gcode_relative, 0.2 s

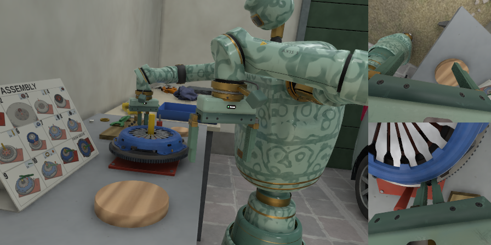R 481 -233 83, -1 2 -100, 100 6 -1, 12. L 376 364 190, 0 1 -100, 100 3 0, 110. Base. Camera 590 901 386, -23 -95 -23, -97 22 9

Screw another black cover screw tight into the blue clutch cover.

T1 G91 G1 X-0.1 Y0.0 Z0.8 A-0.6 B-0.1 C-0.2 S0.2
